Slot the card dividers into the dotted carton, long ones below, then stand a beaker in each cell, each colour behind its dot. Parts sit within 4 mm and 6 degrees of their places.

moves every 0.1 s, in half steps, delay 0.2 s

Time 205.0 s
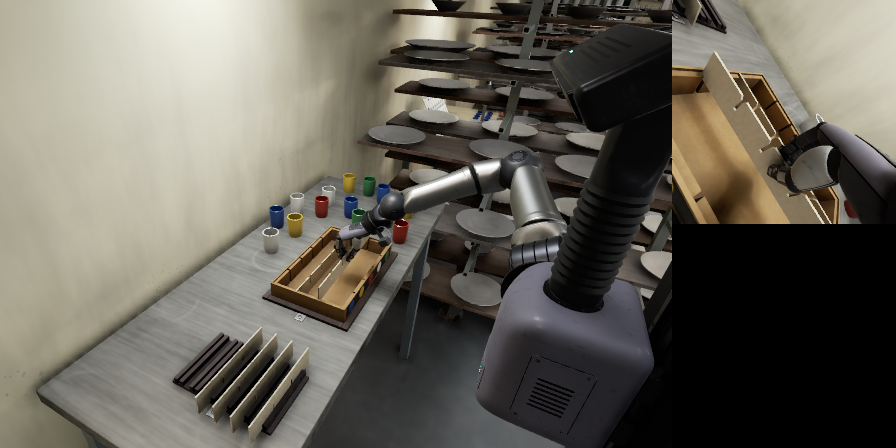C530 R513655474493600503403493523000t513534604i517547605m504545603r489545601e606581457

hold
hold
hold
R501494496495500503500e510512501
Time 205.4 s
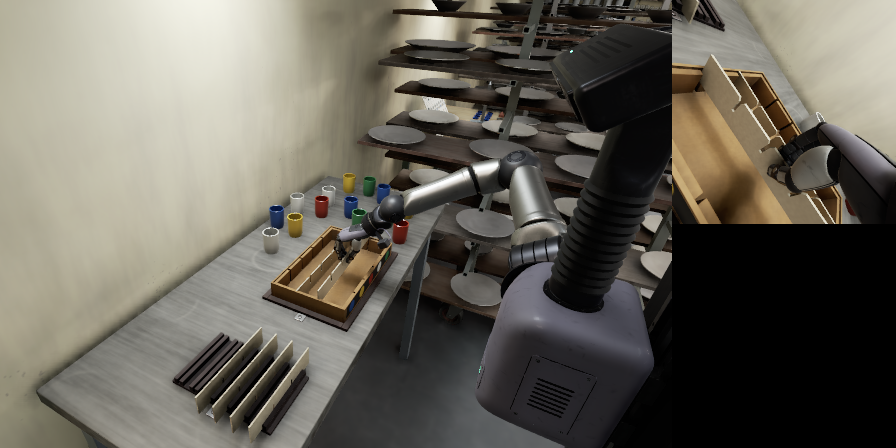C530 R513656474493600503403492524000t513534604i517547605m504545603r489545601e605581457

R501490496495500505500e516514500
R503490497495502505500e516514500
Re510510501
R501498498496500501500
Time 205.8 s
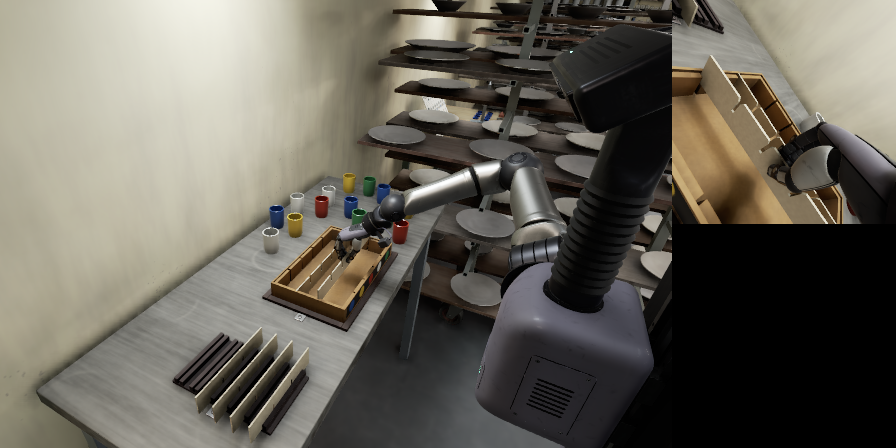C530 R513655474491600501403491524000t513534604i517547605m504545603r489545601e607583457

R498500499
hold
R498498499
hold
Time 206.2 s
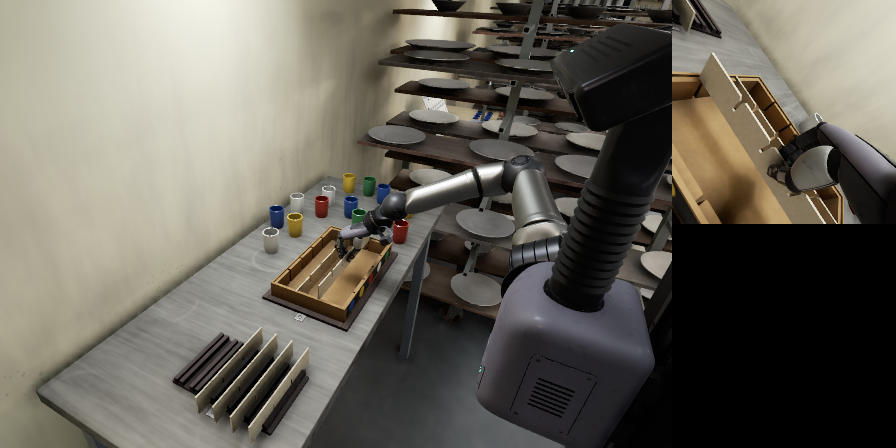C530 R513655474490600498404491525000t513534604i517547605m504545603r489545601e607584457

hold
hold
R501498498
R501498498501500498500
hold
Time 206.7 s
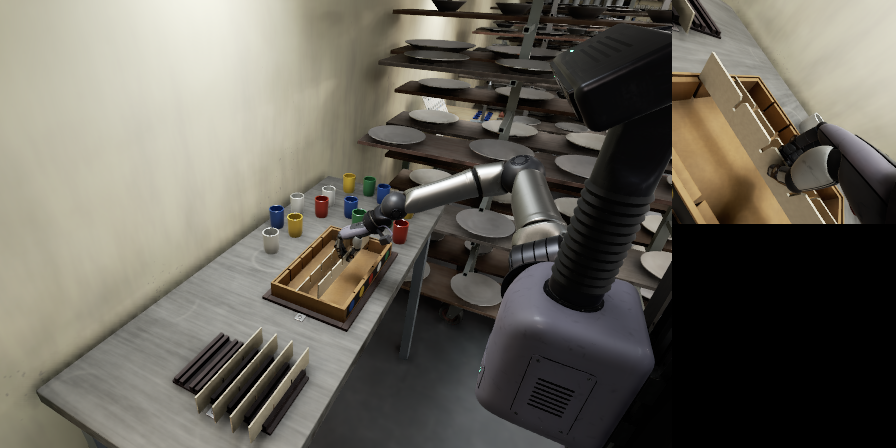C530 R513655474490600498403491525000t513534604i517547605m504545603r489545601e607584457

R501498496502498499500
R501498496502500499500
R499498498502500499500
hold
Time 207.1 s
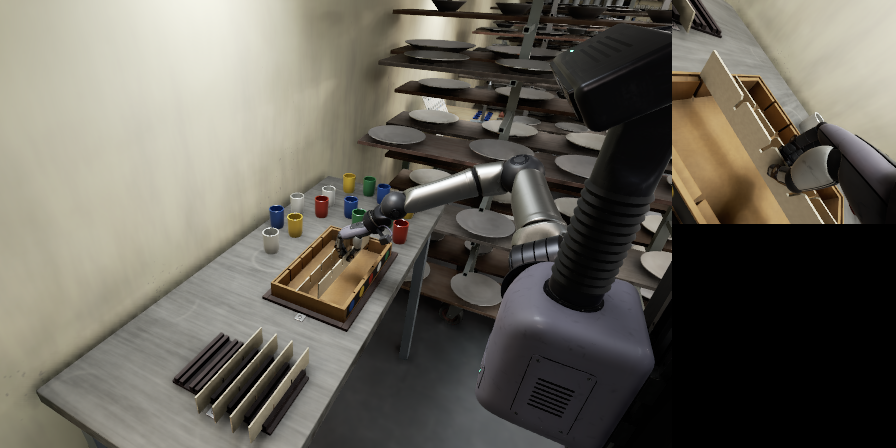C530 R513655474491600499403492524000t513534604i517547605m504545603r489545601e607583457

hold
hold
hold
R499496496502500499500
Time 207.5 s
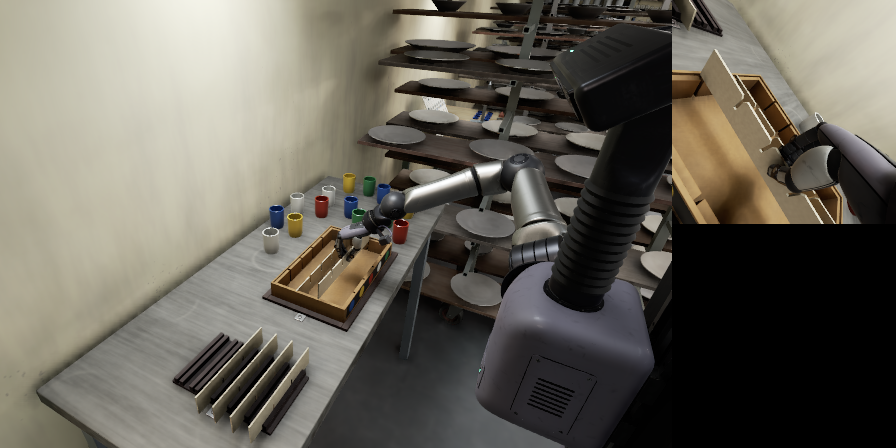C530 R513655474492600500403492524000t513534604i517547605m504545603r489545601e606583457

hold
R499496498502502499500
R501496498
hold
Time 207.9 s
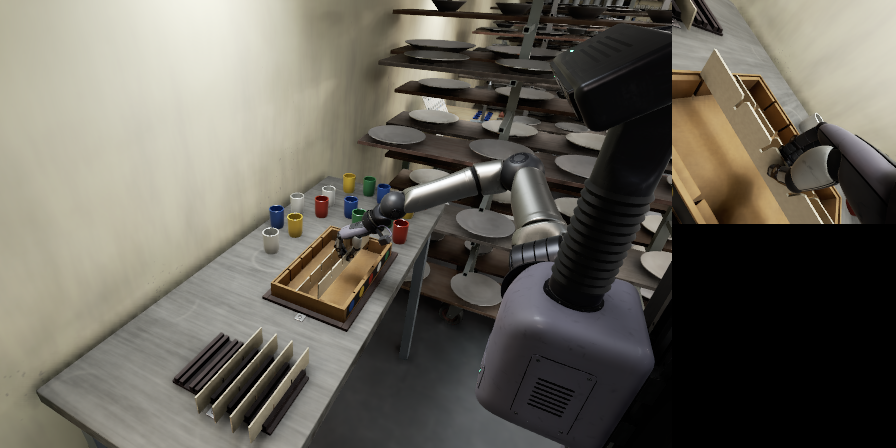C530 R513654474492600500403492524000t513534604i517547605m504545603r489545601e606582457

R501498498
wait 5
R499500498
R499502498502498499500
hold
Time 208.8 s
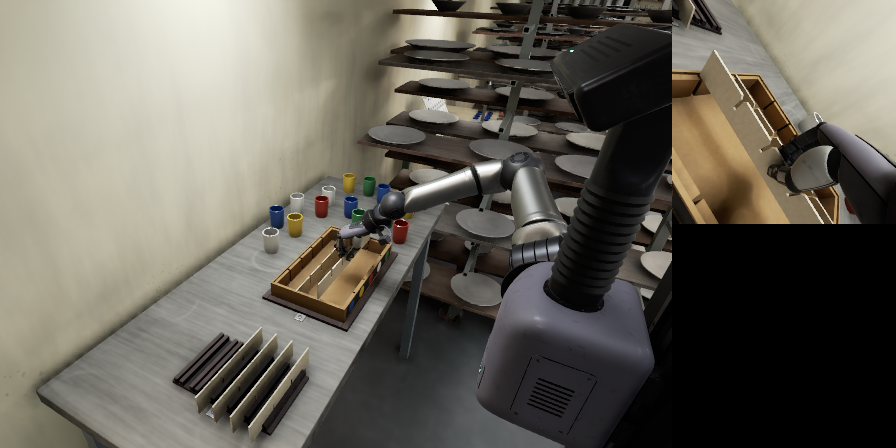C530 R513654474492600501403492525000t513534604i517547605m504545603r489545601e606582457

hold
hold
R501510496
R501524496
R501532496
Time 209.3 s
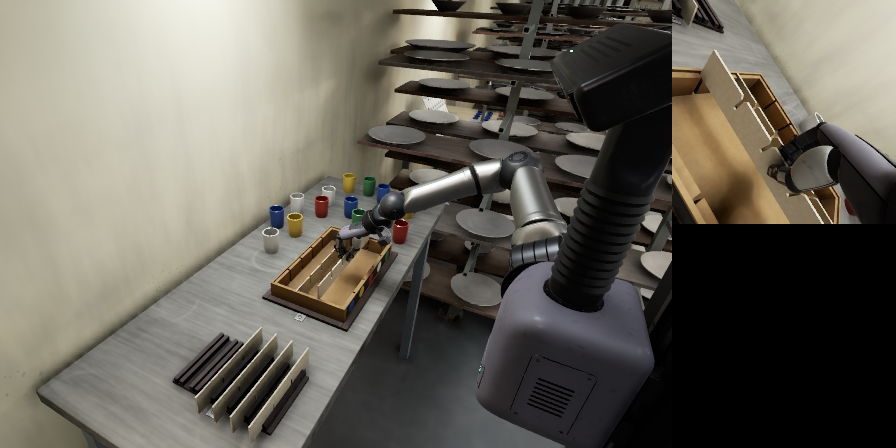C530 R513654474493600502403493524000t513534604i517547605m504545603r489545601e606582457

R501532498
R499530498
R499528498
R499522498
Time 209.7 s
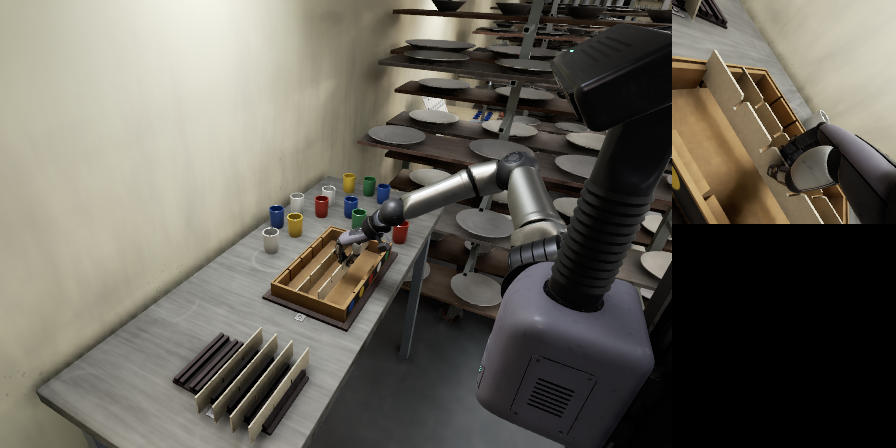C530 R513659474493600502403493524000t513534604i517547605m504545603r489545601e604582457

R501516498
R501508498
hold
hold
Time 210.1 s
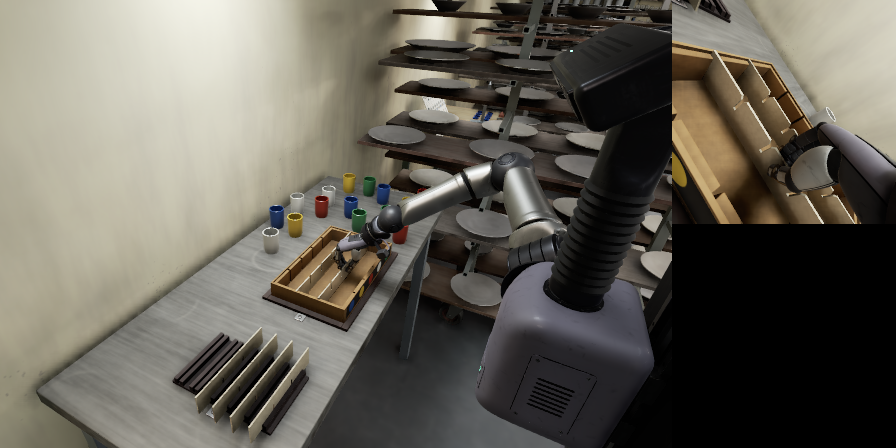C530 R513664474493600502403493524000t513534604i517547605m504545603r489545601e601583458

hold
hold
R501500498
R501502498
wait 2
R500500500t500504498i500497499r500499500
Rt500501500i500499500m500499500r500499500
R501496498t500499500i500501500m500501500r500501500
R501492498t500498500i500502500m500502500r500503500
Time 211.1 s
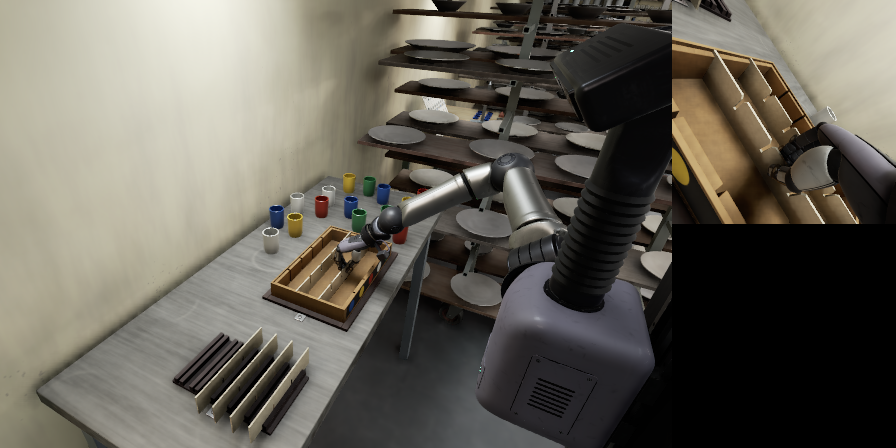C530 R513664474493600502403493524000t513535604i517547605m504545603r489545601e601583458

R501482498t500497500i500504500m500504500r500505500
R501468498t500496500i500505500m500505500r500505500
R499444496t500494500m500505501r500507501
R494426490t499494500i500503500m500505501r500506501
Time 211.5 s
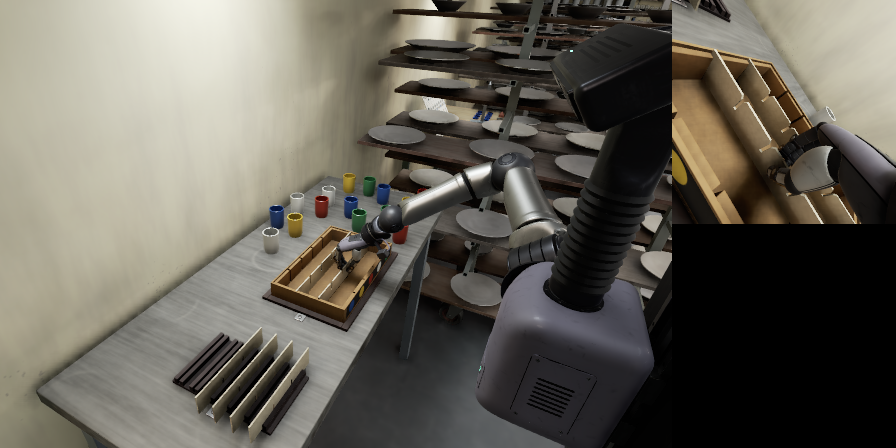C530 R513663474493600502403493524003t513532604i517550605m504547603r489547601e602582458

R479424470m500504501e508476492
R463432447501500498500m500503501e482462491
R443454421t500498501e449450490
R429476402499500498500e423448488
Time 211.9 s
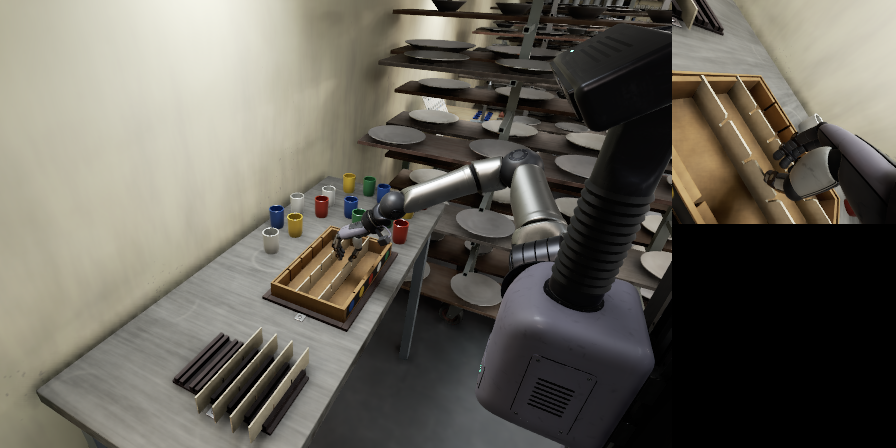C530 R512652472493600502403493524015t513526604i518554605m504553604r489554602e605579456

R423494393499500498500e407456485
R422498390499500498500e401468484
R422498388499500498500
R422498388
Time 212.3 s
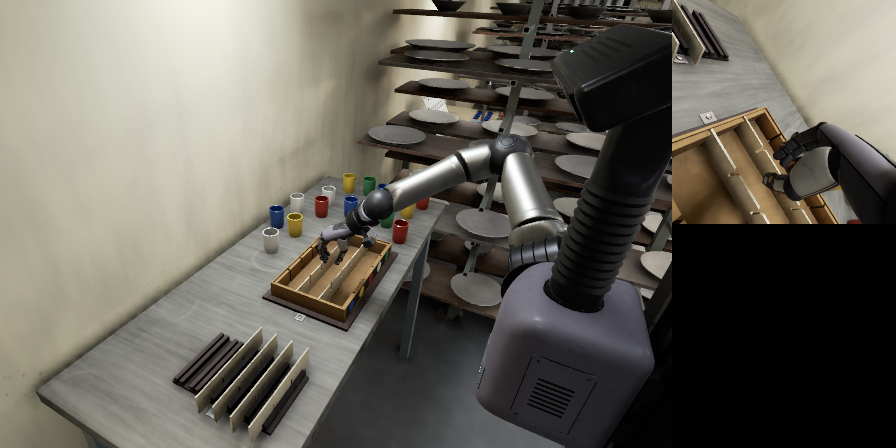C530 R499646454495600502403495524018t513524605i518554605m504554605r489554602e589569453

R420500390499500498500
R420500390
R422498390499498498500
R422498390
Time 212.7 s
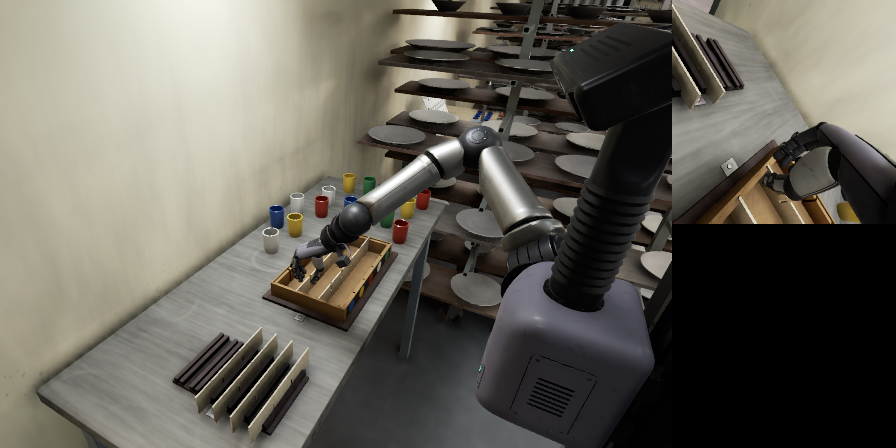C530 R487646437496600502403496524018t513524605i518554605m504554605r489554602e574566449

R422498390e408504440
R422498390498500499500e412510435
R424498391499500498500e415516430
R424500391e419520425
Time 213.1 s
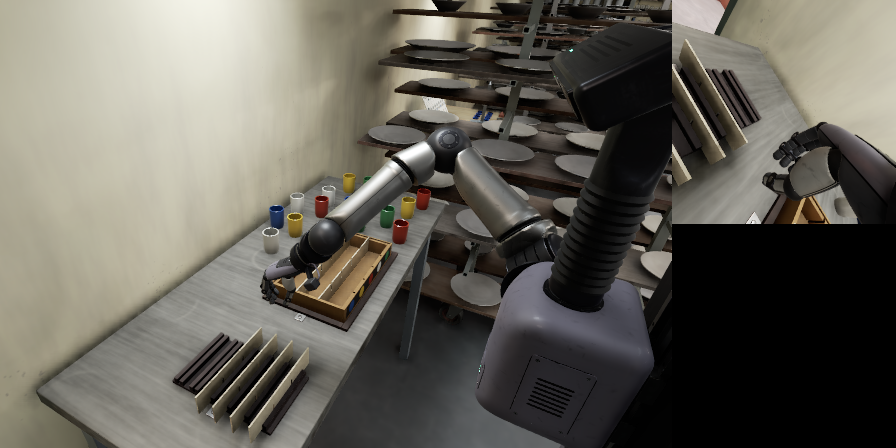C530 R473646417498600501403498524018t513524605i518554605m504554605r489554602e556565438

R428510396e423530426
R436522406500500500500
R455532434
R474532464
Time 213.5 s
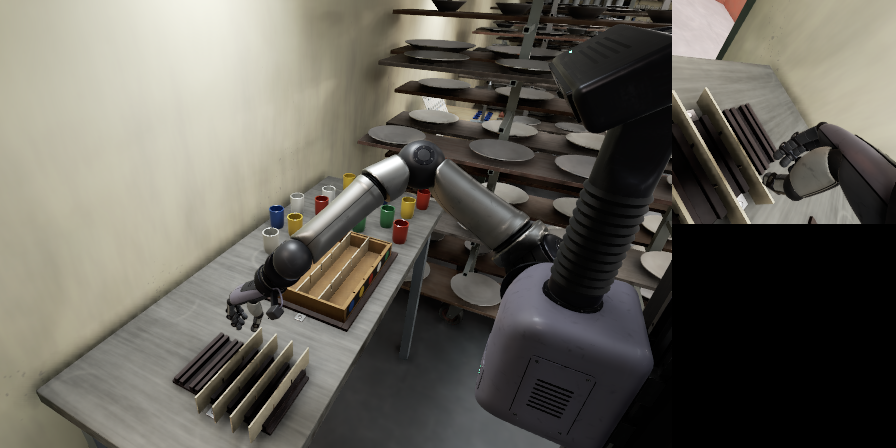C530 R460647397500600500403499524018t513524605i518554605m504554605r489554602e541569425

R491522487
hold
hold
hold
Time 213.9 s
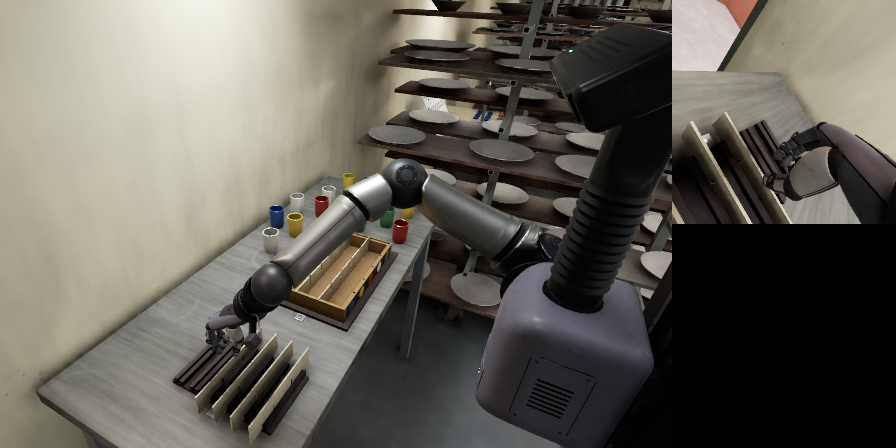C530 R453653389500600500403500524018t513524605i518554605m504554605r489554602e534574417

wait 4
R502498499
hold
hold
hold
R501510498
R501524498499498498500
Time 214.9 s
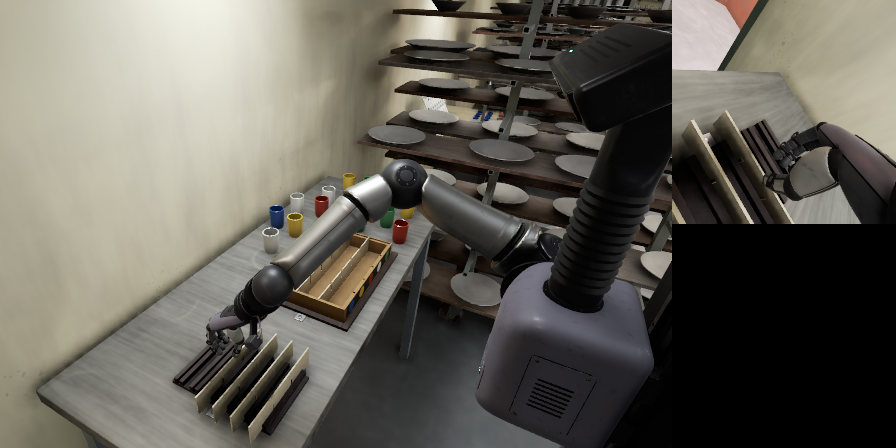C530 R454653389499600500403499524018t513524605i518554605m504554605r489554602e534574417

R503542497
R503550497
R502542499
R501528498
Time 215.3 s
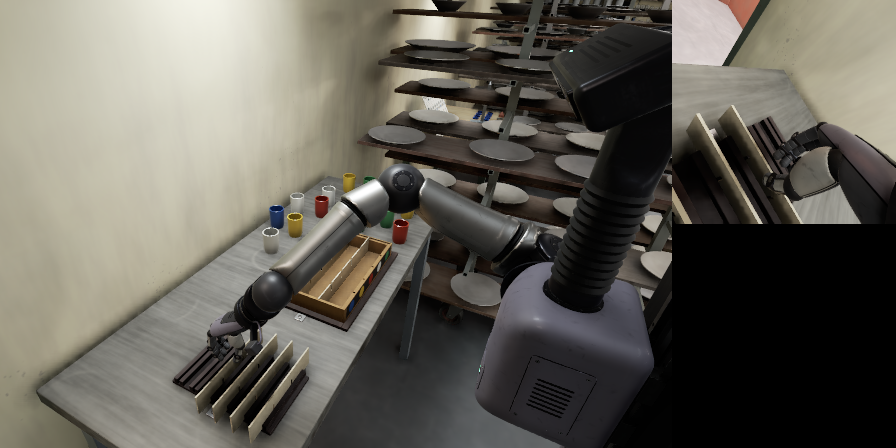C530 R454659389501600499403501523018t513524605i518554605m504554605r489554602e533577417

R501512498
hold
hold
hold
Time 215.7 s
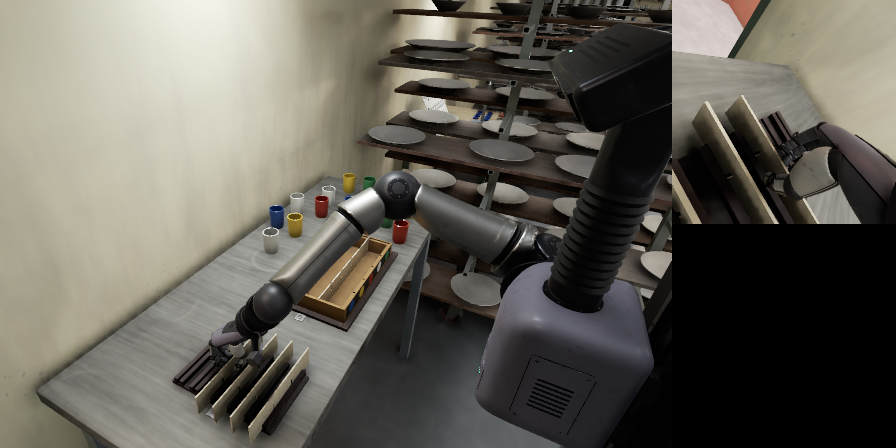C530 R454663388501600500403501523018t513524605i518554605m504554605r489554602e532579416

Rt500505500i501498500m499498500r499498500
hold
Rm499497500
Rt501506499i500498500m500497499r500498500
Rt501506499i500498500m500497499
Rt501506499i500497500m500497499r500498500
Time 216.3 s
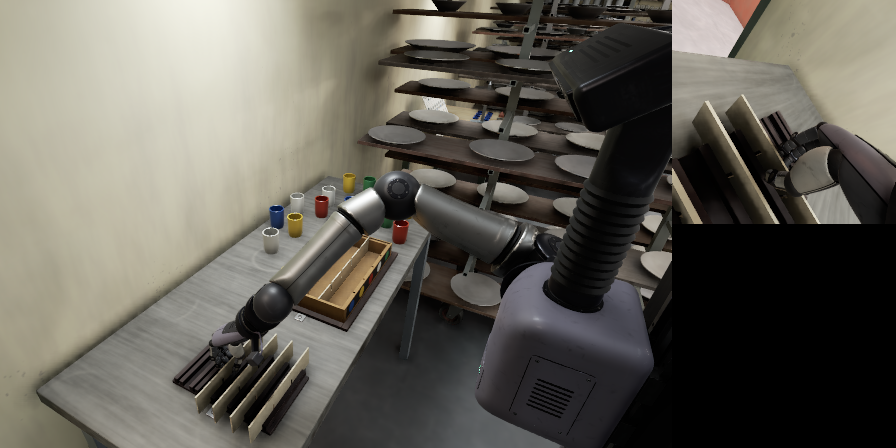C530 R454663388501600500403501523011t513529605i518552605m503552605r488553602e532579416

Rt501506498i500497499m500497499r500498500
Rt501506498i499496499
Rt501506498m501497499r501498500
Rt500506498r501498499
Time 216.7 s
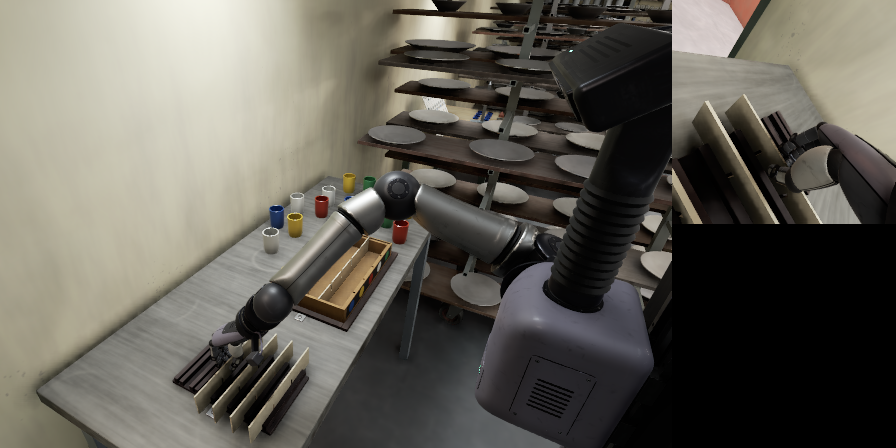C530 R454663388501600500403501523002t514535604i518550605m503549604r489551602e532579416

Rm500498499r501497499
Rt499506498m500498499
Rr500498500
Rt499507498i500496499r500498500
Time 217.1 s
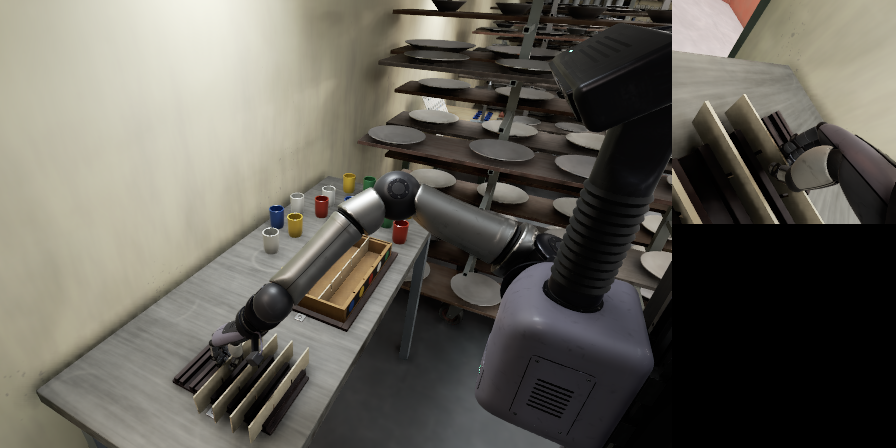C530 R454663388501600500403501523000t514536603i518550605m503547603r490548601e532579416

R501492498
R501482498
R502466501e509484506
R502452501e512478509
R502434499e516470510
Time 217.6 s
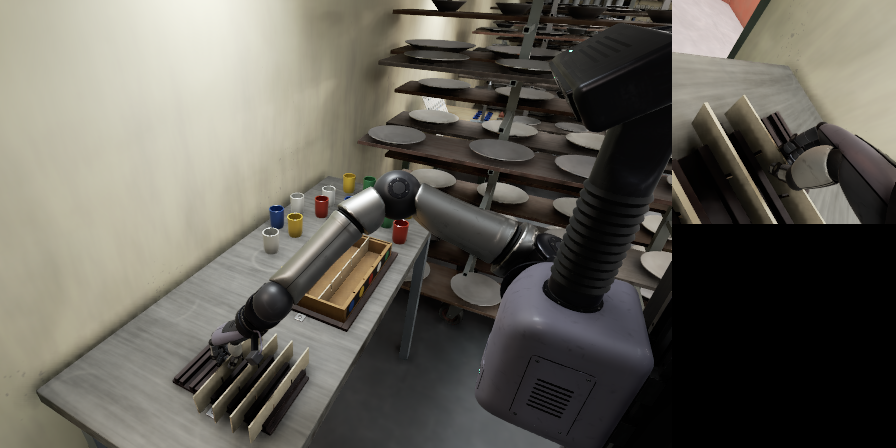C530 R454662388501600499403501523000t513537603i518550605m503547603r490545601e532578416

R503426503e520462510
R517434523500504500500e529460522
R530450549500510500500e538462535
R546472576500524500500e546466545
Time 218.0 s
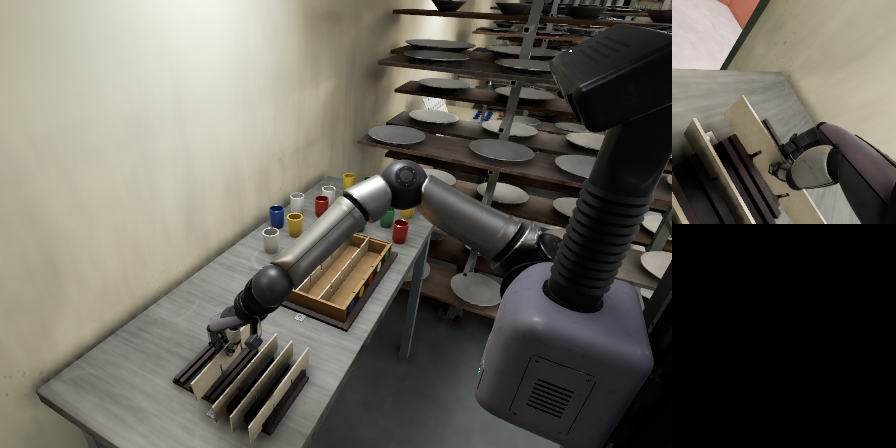C530 R454652389500600500403501523000t513537603i518550605m503547603r490545601e535573418

R556486594500534500500e548470546
R560494601500542500500e549474542
R560498601500546500500e547478540
R560498601502546501500e546484537
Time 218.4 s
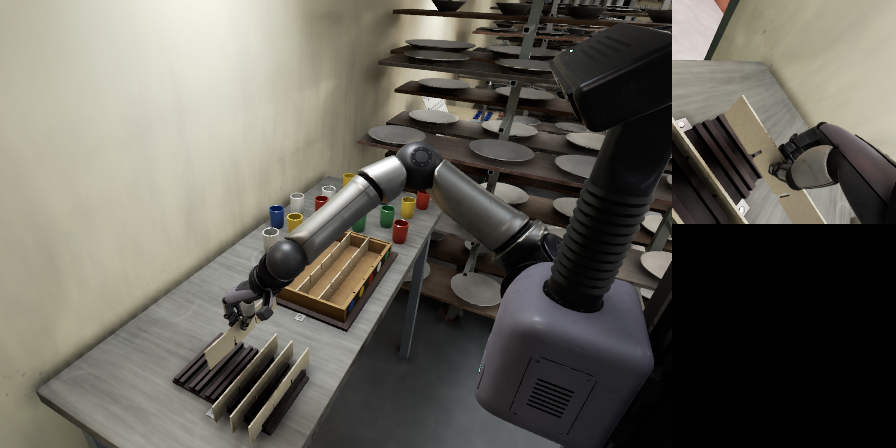C530 R461645401500600499406500534000t513537603i518550605m503547603r490545601e542567425

R561498599500546500500e545486535
R561498599501546498500e545490535
R560498601501546498500e543492532
R560500601501546498500e543496532
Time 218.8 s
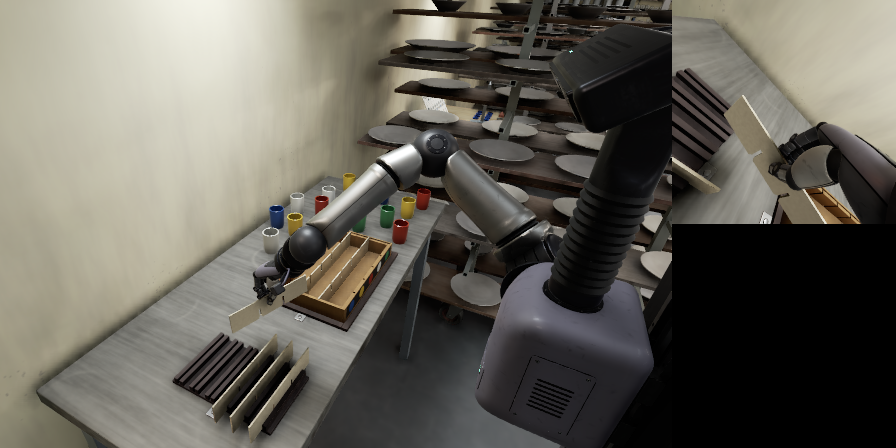C530 R472645422499600499422500562000t513537603i518550605m503547603r490545601e553563434

R560500601500546500500e542498530
R561500599500546500500e542500528
R561498599502548501500e541502525
R559498598502546499500e537506524
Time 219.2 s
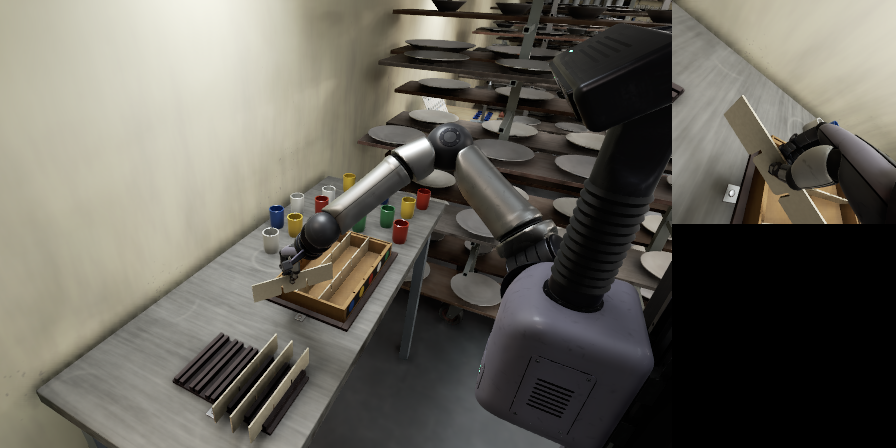C530 R482645439500600499440501580000t513537603i518550605m503547603r490545601e559562439

R558498600501546498500
R558498600500546500500
R560498601500546500500
R561498599502546501500e530514520
